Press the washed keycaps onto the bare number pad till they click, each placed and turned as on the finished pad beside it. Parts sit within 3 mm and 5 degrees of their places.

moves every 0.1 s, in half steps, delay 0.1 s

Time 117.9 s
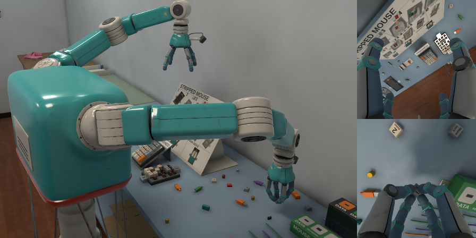C522 R577663480500600500504500400010t500488623i512500623m500511623r489500623e539574429 L500579582499600500556500417126t500573623i573500623m500427623r427500623e433547597

R409494555500486500500
R407496555500486500500
R407496555501486502500e497486539
R409496555501486502500e496484546
R409496555500486500500
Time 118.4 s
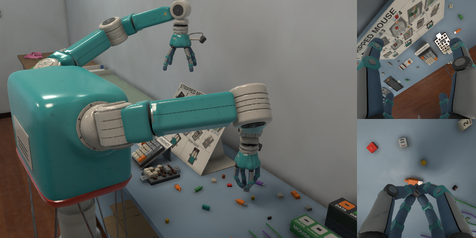C522 R552661495500600500517500402010t500488623i512500623m500511623r489500623e538569435 L500579582499600500557500418126t500573623i573500623m500427623r427500623e433547597

R409496555500486500500
R409496555500486500500
R409496555500486500500
R407496555501486502500
R409496555503486501500
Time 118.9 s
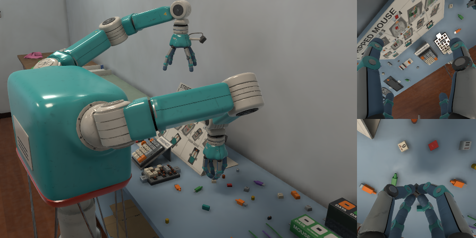C522 R527661510500600499531499405010t500488623i512500623m500511623r489500623e536567451 L500579582499600500556500417126t500573623i573500623m500427623r427500623e433547597

R407496555502486499500e472496574
R409496555500486500500
R409496555500486500500
R411496554500486500500
R425498545500488500500
